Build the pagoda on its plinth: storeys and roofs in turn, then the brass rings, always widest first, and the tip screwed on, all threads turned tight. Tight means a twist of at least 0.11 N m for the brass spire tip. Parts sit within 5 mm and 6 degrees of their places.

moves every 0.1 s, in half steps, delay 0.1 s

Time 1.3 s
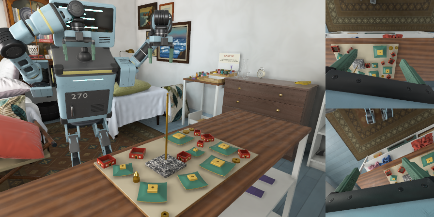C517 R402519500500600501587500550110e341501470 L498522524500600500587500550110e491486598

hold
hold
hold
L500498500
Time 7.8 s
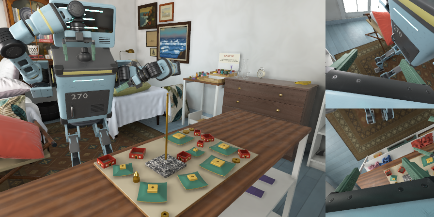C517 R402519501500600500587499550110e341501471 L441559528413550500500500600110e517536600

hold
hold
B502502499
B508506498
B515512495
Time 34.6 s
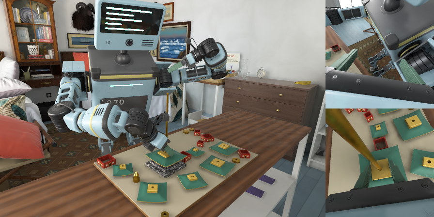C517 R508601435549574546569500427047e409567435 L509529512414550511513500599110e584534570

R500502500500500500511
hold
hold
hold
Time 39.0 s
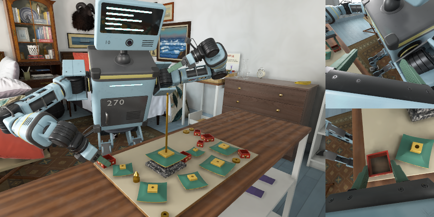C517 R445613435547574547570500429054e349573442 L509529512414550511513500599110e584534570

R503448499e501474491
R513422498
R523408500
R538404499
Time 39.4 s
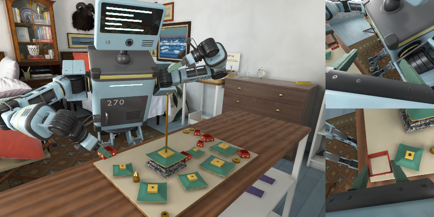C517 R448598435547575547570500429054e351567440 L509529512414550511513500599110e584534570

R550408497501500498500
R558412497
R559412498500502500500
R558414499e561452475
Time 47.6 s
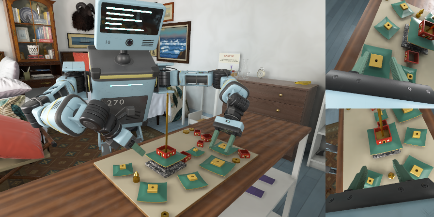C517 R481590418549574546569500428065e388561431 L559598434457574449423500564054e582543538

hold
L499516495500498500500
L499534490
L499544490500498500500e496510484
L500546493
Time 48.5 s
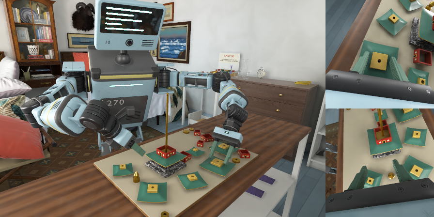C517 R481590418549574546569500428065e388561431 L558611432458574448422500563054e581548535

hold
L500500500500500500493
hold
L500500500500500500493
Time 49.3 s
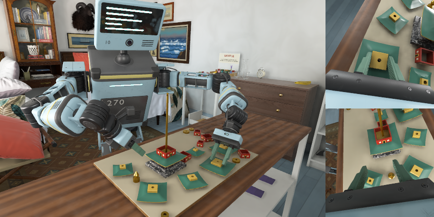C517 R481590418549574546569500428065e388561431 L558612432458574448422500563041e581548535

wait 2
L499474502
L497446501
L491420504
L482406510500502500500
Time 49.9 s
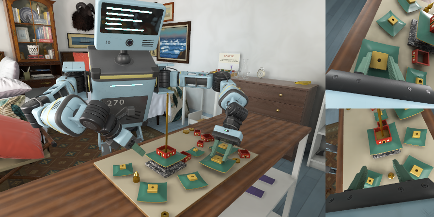C517 R481590418549574546569500428065e388561431 L558602433458574448422500563041e582544537

L468402518
L457406521500504500500e499452521
L454410524500506500500
L451410524502506501500
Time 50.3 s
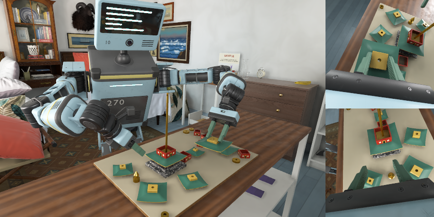C517 R481590418549574546569500428065e388562431 L551583436457574449424501564041e582534542

L451410524502506501500
L451410524500506500500
L451410524500506500500
L451410524500506500500e491460507
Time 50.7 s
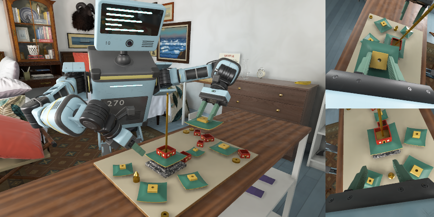C517 R481590418549574546569500428065e388562431 L540564442455574451426500567041e581527544

L451410524500506500500
L451412524500506500500e492474498
R500502500 L453414525500506500500e493486491
L456418520499506502500e492486486
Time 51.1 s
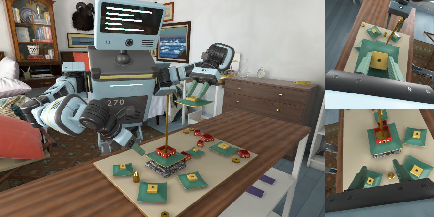C517 R481590418549574546569500428065e388561431 L528542448453575453429500571041e579521544

L458442505
L464468490
L478488490
L493496496500500500500
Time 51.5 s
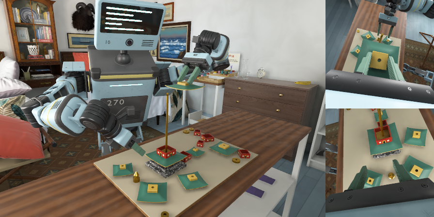C517 R481590418549574546569500428065e388561431 L521533448452574453431500572041e577517540

hold
hold
hold
L483502481
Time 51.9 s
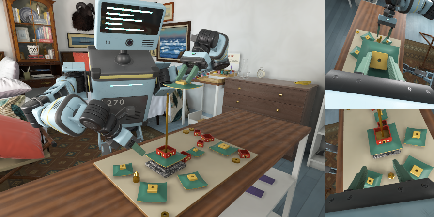C517 R481590418549574546569500428065e388561431 L521533448452574453431500572041e577517540

L465502461
L450504447
L447504444
L452504448
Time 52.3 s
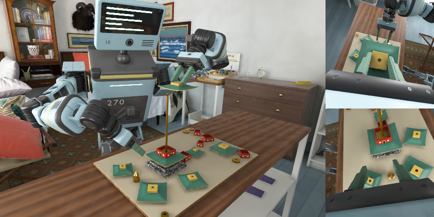C517 R481590418549574546569500428065e388561431 L512534439452574454431500572041e572515529

L460502458
L477500475e481488477
hold
hold
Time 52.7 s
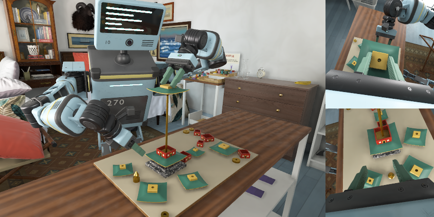C517 R481590418549574546569500428065e388561431 L505534431452574454431500572041e568512523

hold
L500500500
hold
hold
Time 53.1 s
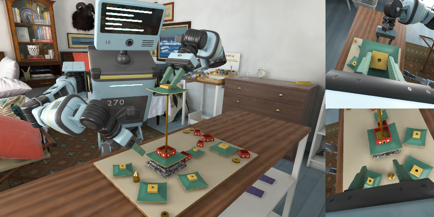C517 R481590418549574546569500428065e388561431 L506534431452574453431500572041e568512523

hold
L499506502500502500500
L499514502
L499518502
L500518500
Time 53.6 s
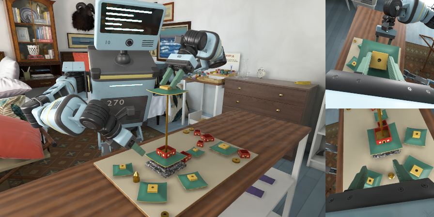C517 R481590418549574546569500428065e388561431 L505536432451574454431500573041e568514523

L500518500
L500516500
L500510500
hold
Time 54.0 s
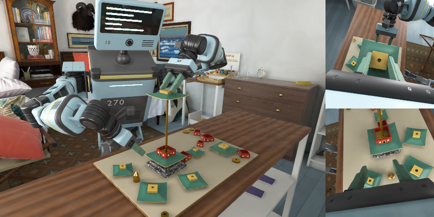C517 R481590418549574546569500428065e388561431 L505540432451574454431500573041e569515523

hold
hold
L499520502
L500544500
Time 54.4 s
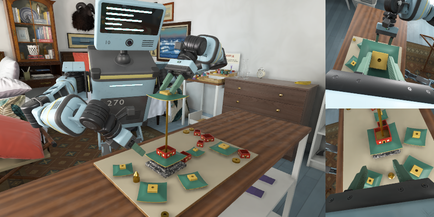C517 R481590418549574546569500428065e388561431 L505542432451574454431500573041e569516523

L501568498
L500580500
L502586501e512530500
L502586501e510530499
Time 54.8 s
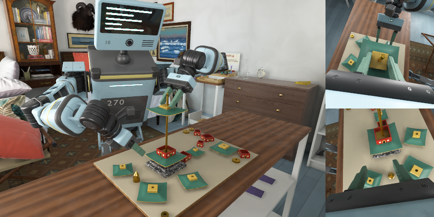C517 R481590418549574546569500428065e388561431 L505558432451574454431500573041e572522523

L500586500e506528494
L499588502
L500586500
L500586500
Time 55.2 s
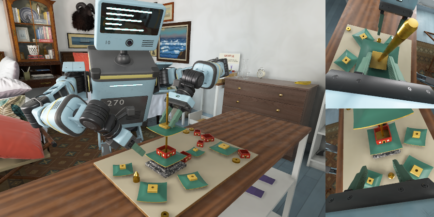C517 R481590418549574546569500428065e388561431 L505577432451574454431500573041e573529522

L500578500
L502568501
L502552501
L500534500e499508497
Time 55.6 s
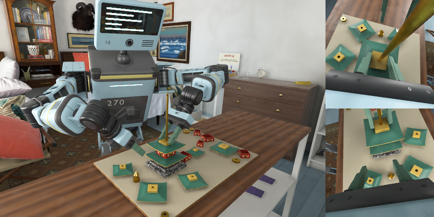C517 R481590418549574546569500428065e388561431 L506592432451574454431500573041e574536520

L500516500
hold
hold
hold
L500504500502500501511
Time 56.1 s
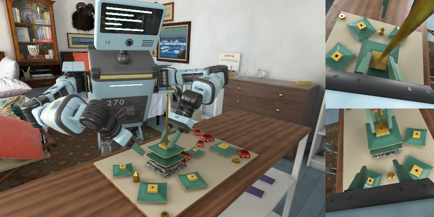C517 R481590418549574546569500428065e388561431 L505594432451574454431500573041e574536520

hold
hold
L502504501501500498500
hold
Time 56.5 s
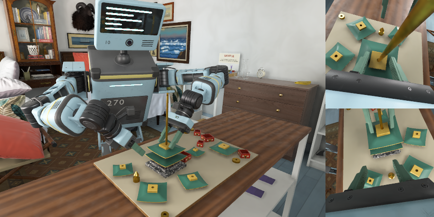C517 R481590418549574546569500428065e388561431 L505594432451574454431500573052e574536520

hold
L513490513
L527474525
L538460534
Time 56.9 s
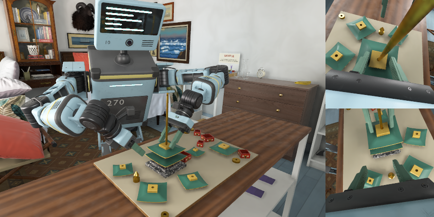C517 R481590418549574546569500428065e388561431 L507592433451574454431500573052e576535524

L543458541500502500510
L550474553500506500500
L554490562500510500500
L559506569502514501500e526518582
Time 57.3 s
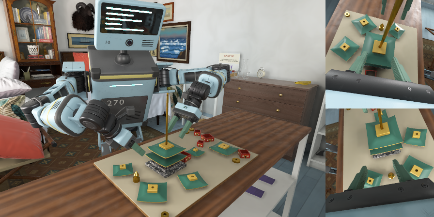C517 R481590418549574546569500428065e388561431 L517585444450574455433501575062e582537538

L560516575500516500500
L562520576500516500500
L562522576502518501500
L563520574502518501500
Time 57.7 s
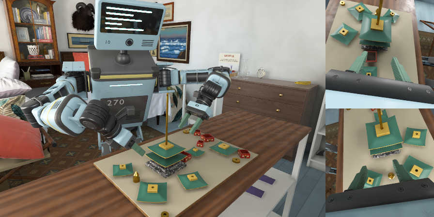C517 R481590418549574546569500428065e388561431 L531589460445574461442500582062e585542556

L563520574500518500500
L564520577500516500500
L562520576501516498500
L562520576501518498500
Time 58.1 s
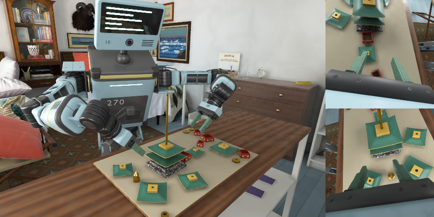C517 R481590418549574546569500428065e388561431 L545593477441574468453500588062e585546572

L561522573500518500500
L559530569500516500500
L552536561500514500500
L534542541500510500500
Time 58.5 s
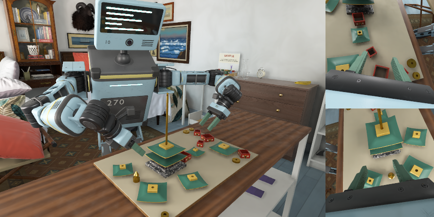C517 R481590418549574546569500428065e388561431 L557599492437574476464500593062e583548582

L514544520
L504530505
hold
hold
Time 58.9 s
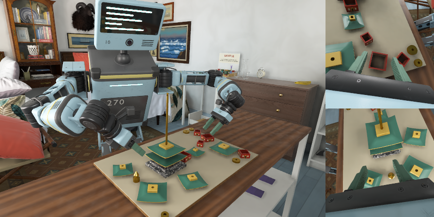C517 R481590418549574546569500428065e388561431 L561606496436574478467500595062e583549583

hold
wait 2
L499518502
L497538501502498501500
L499544502
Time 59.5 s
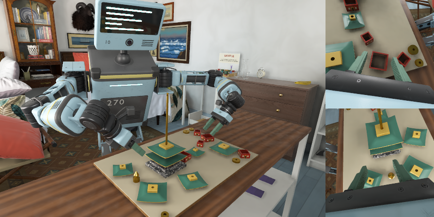C517 R481590418549574546569500428065e388561431 L561608496437574478467500594062e583549582

L500538500
L499524502
hold
L500500500
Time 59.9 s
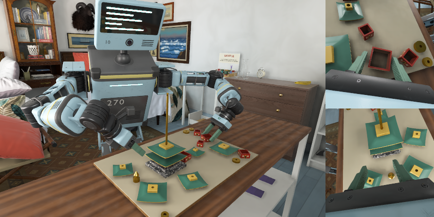C517 R481590418549574546569500428065e388561431 L560615497436574478467500594062e583550581

L500500500499500497493
hold
L500498500500500500493
hold
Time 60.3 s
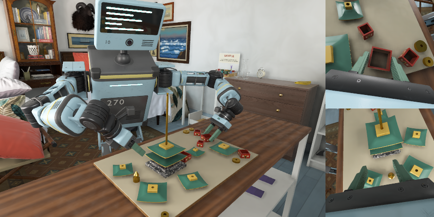C517 R481590418549574546569500428065e388561431 L560615497437575478467500594050e583550581

L500500500500500500493
hold
L500500500500500500493
hold
hold
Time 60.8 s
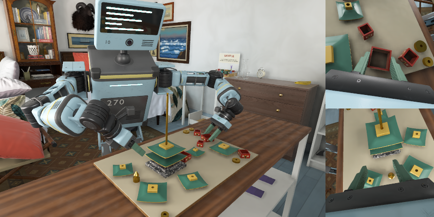C517 R481590418549574546569500428065e388561431 L560615497437575478466500594049e583550581

L498474499
L498444496
L491420488500498500500
L479408476500496500500
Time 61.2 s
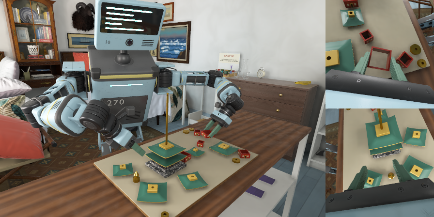C517 R481590418549574546569500428065e388561431 L560605495437574477466500594049e583549583

L467408462500492500500
L458414450502490501500
L454418445500490500500
L452420444499490502500
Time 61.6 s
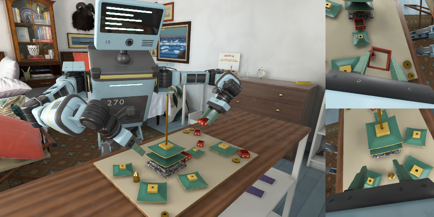C517 R481590418549574546569500428065e388561431 L551585485439575473460500592049e584546577

L454420445499490502500
Re500500500 L454418445500490500500e506472446
L452418444500490500500e503466444
L452420444500490500500e501466440
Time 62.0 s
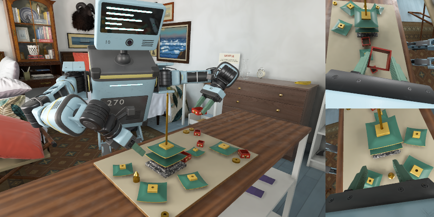C517 R481590418549574546569500428065e388561431 L541567473441575469453500588049e585541565

L454422445500490500500e496464432
L455420443500488500500e493460438
L453420442499488502500
L449424440497488501500
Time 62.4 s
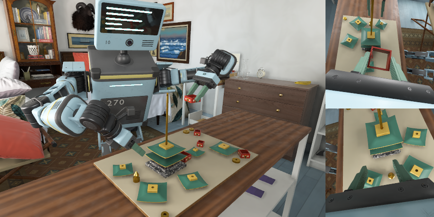C517 R481590418549574546569500428065e388561431 L530550461444574464446499584049e584532551

L447430436498488499500
L444434434500488500500
L439444430500488500500
L437458426498486499500e458452429
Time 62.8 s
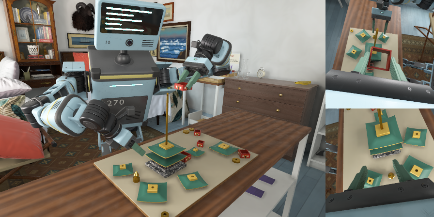C517 R481590418549574546569500428065e388561431 L518536446447575459438499579049e577523534

L440478425498486499500e457458435
L445496433499486502500
L462520454499490502500
L483534478
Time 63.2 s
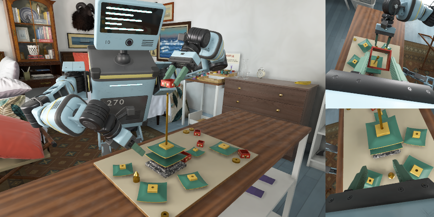C517 R481590418549574546569500428065e388561431 L506534433451574454431500573049e569517522

L496524495
hold
hold
L500500500
hold
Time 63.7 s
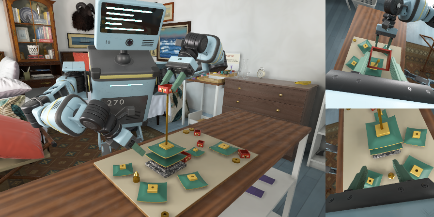C517 R481590418549574546569500428065e388561431 L506537432451574454431500573049e570518522

hold
hold
L500522500
L500546500
L500572500
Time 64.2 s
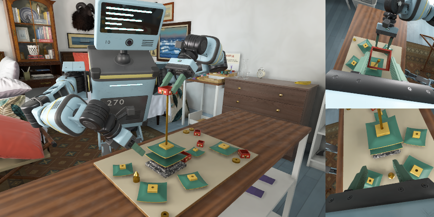C517 R481590418549574546569500428065e388561431 L506542432451574454431500573049e571520522

L502586501
L502594501e515534506
L500596500e511534502
L499594502e508536498
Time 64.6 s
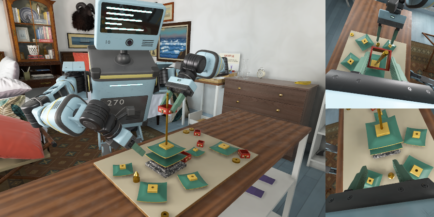C517 R481590418549574546569500428065e388561431 L506562432451574454431500573049e573528522

L499596502e508540498
L500594500e505534496
L500592500
L500572500
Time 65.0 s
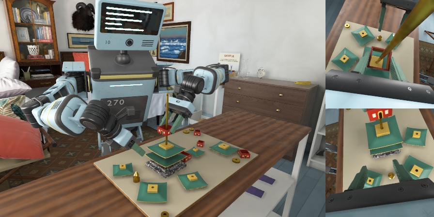C517 R481590418549574546569500428065e388561431 L506583432451574454431500573049e575536522

L500552500
L500526500
hold
hold
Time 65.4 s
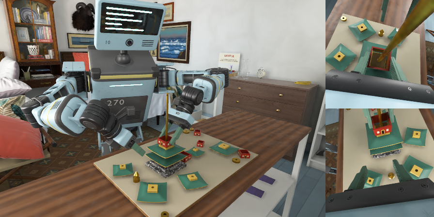C517 R481590418549574546569500428065e388561431 L506590432451574454431500573049e575539521

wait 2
L502508501
L502516501
L500518500
L500516500
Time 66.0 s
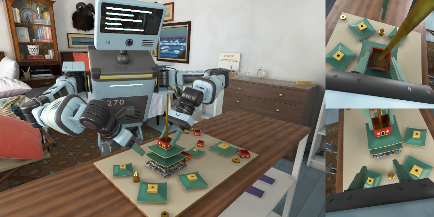C517 R481590418549574546569500428065e388561431 L506592432451574454431500573049e575540521

L500510500
hold
hold
L500504500500500500511
hold
